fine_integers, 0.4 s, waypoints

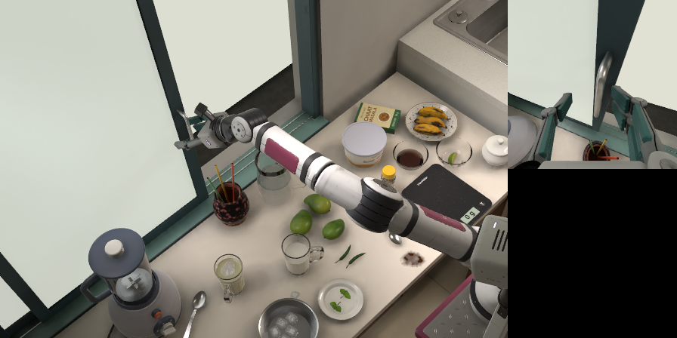R 1080 336 1180, 79 28 -55, 34 -94 1, 67. Camera 47 828 2485, 50 -33 -80, -65 -75 -10
108043,33623,117977,-25979,-4597,-14033,6702

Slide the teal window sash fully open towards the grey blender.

108150,33279,118111,-26009,-4568,-14048,10194
